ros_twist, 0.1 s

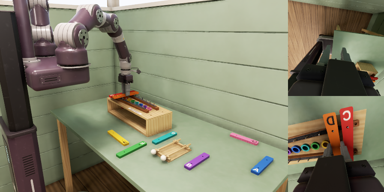R 482 59 904, 0 1 -100, 6 100 1, 29. L 141 445 1015, 0 0 -100, 100 -6 0, 37. Base. Camera -286 -1030 1298, 62 73 -30, 76 -65 0

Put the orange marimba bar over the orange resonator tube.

right_twist: {linear: {x: 0.006, y: 0.001, z: -0.014}, angular: {x: 0.00, y: 0.00, z: 0.00}}
right_gripper: {position: 0.000}
left_twist: {linear: {x: 0.000, y: 0.000, z: 0.000}, angular: {x: 0.00, y: 0.00, z: 0.00}}
left_gripper: {position: 0.037}
cmd_vel: {linear: {x: 0.000, y: 0.000}, angular: {z: 0.00}}
